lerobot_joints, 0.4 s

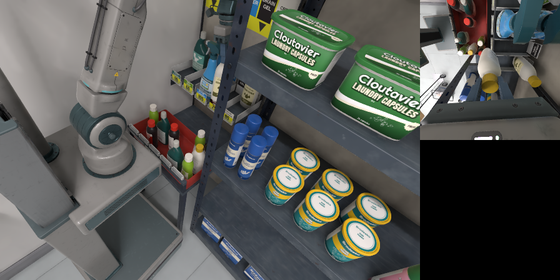R joints 4 19 2 89 -13 73 91, 564 -65 582, -1 -20 -98, 100 2 -2, 35. Torso joints 599. Base. Camera -126 -469 1000, 58 34 -75, 63 -77 14
{"j1.pos": 3.9, "j2.pos": 19.4, "j3.pos": 2.2, "j4.pos": 88.8, "j5.pos": -13.1, "j6.pos": 72.5, "j7.pos": 91.2, "grip.pos": 31, "t1.pos": 598.5, "forward.pos": 0.0, "left.pos": 0.0, "turn_left.pos": 0.0}

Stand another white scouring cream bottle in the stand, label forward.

{"j1.pos": 6.1, "j2.pos": 33.5, "j3.pos": -3.8, "j4.pos": 67.8, "j5.pos": -8.3, "j6.pos": 84.5, "j7.pos": 119.1, "grip.pos": 22, "t1.pos": 598.9, "forward.pos": 0.0, "left.pos": 0.0, "turn_left.pos": 0.0}
